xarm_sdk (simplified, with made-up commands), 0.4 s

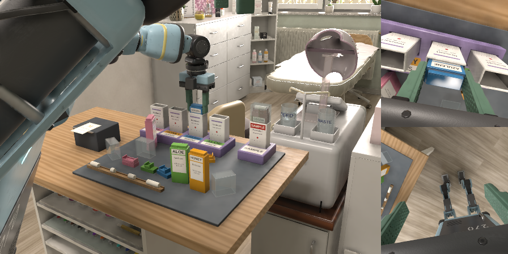R 431 33 506, 0 0 -100, 0 -100 0, 110. L 493 677 135, 0 1 -100, 72 -69 0, 50. Base. Camera 288 -479 534, 14 92 -37, 99 -17 -4
right.set_servo_cartesian([431.1, 32.6, 506.2, -180.0, -0.1, 0.0])
right.set_gripper_position(850)
left.set_servo_cartesian([493.3, 676.6, 134.9, -179.8, -0.2, 46.4])
left.set_gripper_position(384)
base.move(0.0, 0.0, 0.0)

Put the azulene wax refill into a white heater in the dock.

right.set_servo_cartesian([430.9, 32.5, 506.1, -180.0, -0.1, 0.0])
left.set_servo_cartesian([493.0, 676.8, 134.8, -179.8, -0.3, 46.4])
left.set_gripper_position(500)
